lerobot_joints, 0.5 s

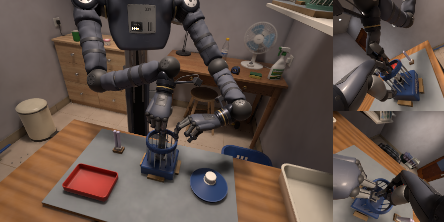R joints 39 0 -50 90 -8 -108 73, 551 -12 191, 0 0 -100, 86 -51 0, 0, tips 15 38 124, 16 56 126, 6 46 62, -10 44 56, -22 42 51. L joints 40 21 -35 60 105 -78 -88, 557 69 156, -3 -52 -86, 7 85 -52, 47, tips 15 -16 124, 24 -78 126, 6 -78 126, -10 -41 66, -21 -39 59. Torso joints 784. Base. Camera 1008 -162 614, -78 27 -57, 29 96 6
{"right_j1.pos": 38.7, "right_j2.pos": -0.2, "right_j3.pos": -49.9, "right_j4.pos": 90.1, "right_j5.pos": -7.7, "right_j6.pos": -107.6, "right_j7.pos": 73.2, "right_grip.pos": 0, "right_thumb_x.pos": 15.0, "right_thumb_y.pos": 37.6, "right_thumb_z.pos": 124.4, "right_index_x.pos": 16.3, "right_index_y.pos": 55.5, "right_index_z.pos": 126.0, "right_middle_x.pos": 6.4, "right_middle_y.pos": 45.6, "right_middle_z.pos": 62.2, "right_ring_x.pos": -10.2, "right_ring_y.pos": 43.5, "right_ring_z.pos": 55.6, "right_little_x.pos": -21.9, "right_little_y.pos": 42.0, "right_little_z.pos": 50.6, "left_j1.pos": 40.3, "left_j2.pos": 21.1, "left_j3.pos": -35.1, "left_j4.pos": 59.7, "left_j5.pos": 104.7, "left_j6.pos": -77.5, "left_j7.pos": -88.1, "left_grip.pos": 49, "left_thumb_x.pos": 15.1, "left_thumb_y.pos": -15.5, "left_thumb_z.pos": 124.4, "left_index_x.pos": 24.0, "left_index_y.pos": -77.6, "left_index_z.pos": 125.7, "left_middle_x.pos": 6.4, "left_middle_y.pos": -78.3, "left_middle_z.pos": 125.7, "left_ring_x.pos": -9.8, "left_ring_y.pos": -40.5, "left_ring_z.pos": 66.0, "left_little_x.pos": -21.4, "left_little_y.pos": -38.9, "left_little_z.pos": 59.2, "t1.pos": 784.0, "forward.pos": 0.0, "left.pos": 0.0, "turn_left.pos": 0.0}

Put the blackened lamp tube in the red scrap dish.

{"right_j1.pos": 46.6, "right_j2.pos": 7.5, "right_j3.pos": -48.4, "right_j4.pos": 102.0, "right_j5.pos": 9.0, "right_j6.pos": -107.1, "right_j7.pos": 57.7, "right_grip.pos": 0, "right_thumb_x.pos": 17.0, "right_thumb_y.pos": 44.6, "right_thumb_z.pos": 122.4, "right_index_x.pos": 17.0, "right_index_y.pos": 48.4, "right_index_z.pos": 123.9, "right_middle_x.pos": 6.4, "right_middle_y.pos": 44.6, "right_middle_z.pos": 64.2, "right_ring_x.pos": -10.2, "right_ring_y.pos": 42.5, "right_ring_z.pos": 56.6, "right_little_x.pos": -21.2, "right_little_y.pos": 41.2, "right_little_z.pos": 51.3, "left_j1.pos": 40.4, "left_j2.pos": 21.2, "left_j3.pos": -35.5, "left_j4.pos": 59.3, "left_j5.pos": 103.9, "left_j6.pos": -77.4, "left_j7.pos": -87.7, "left_grip.pos": 34, "left_thumb_x.pos": 14.7, "left_thumb_y.pos": -16.0, "left_thumb_z.pos": 124.4, "left_index_x.pos": 23.0, "left_index_y.pos": -75.5, "left_index_z.pos": 124.7, "left_middle_x.pos": 6.3, "left_middle_y.pos": -68.6, "left_middle_z.pos": 124.3, "left_ring_x.pos": -9.8, "left_ring_y.pos": -40.6, "left_ring_z.pos": 65.6, "left_little_x.pos": -21.2, "left_little_y.pos": -38.9, "left_little_z.pos": 59.3, "t1.pos": 783.6, "forward.pos": 0.2, "left.pos": 0.0, "turn_left.pos": 0.0}
